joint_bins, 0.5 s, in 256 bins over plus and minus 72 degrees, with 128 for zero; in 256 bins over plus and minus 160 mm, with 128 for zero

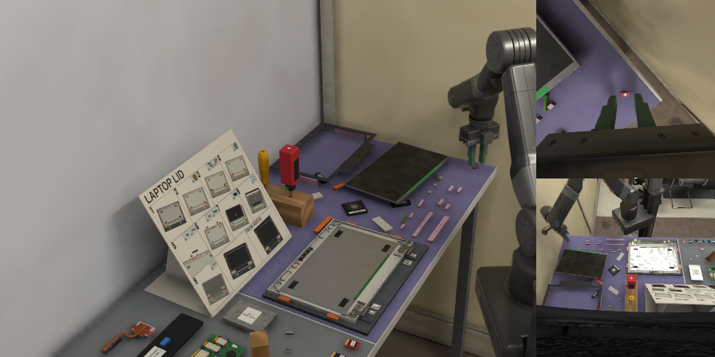R joints -11 46 78 0 56 -12, 610 40 29, 0 0 -100, 39 -92 0, 27. Torso joints 428. Base. Camera -1283 527 1142, 85 7 -52, 4 -100 -7

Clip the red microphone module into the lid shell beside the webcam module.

128 130 129 128 125 128 62 128 128 128 128
